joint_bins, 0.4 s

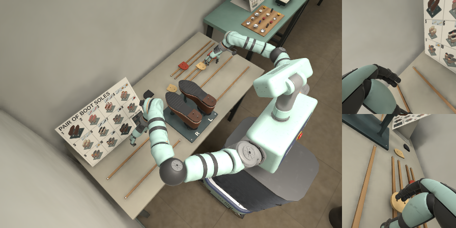R joints 53 64 -30 83 116 -78 -18, 591 -305 57, 0 0 -100, 55 84 0, 52, tips 13 10 107, 17 71 107, 3 79 105. L joints 122 88 -106 106 125 -127 173, 509 421 215, 3 0 -100, 0 -100 0, 67, tips 13 0 105, 17 -79 105, 4 -79 106. Torso joints 158. Base. Camera 137 604 1158, 32 -35 -88, -74 -67 -1

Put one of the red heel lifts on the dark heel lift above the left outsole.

127 137 125 128 96 153 176 230 128 112 127 128 139 127 128 132 128 128 128 128 128 128 128 128 211 128 128 128 128 128 128 128 128 128 128 128 128 128
